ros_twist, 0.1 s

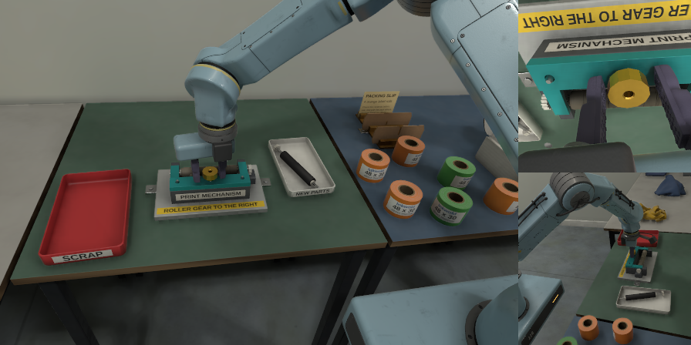R 453 390 76, 0 -1 -100, -13 99 -1, 38. Camera -63 432 510, 75 -18 -64, -18 -98 7

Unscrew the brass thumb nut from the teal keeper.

twist: {linear: {x: -0.033, y: 0.004, z: -0.003}, angular: {x: 0.00, y: 0.00, z: -1.87}}
gripper: {position: 0.038}
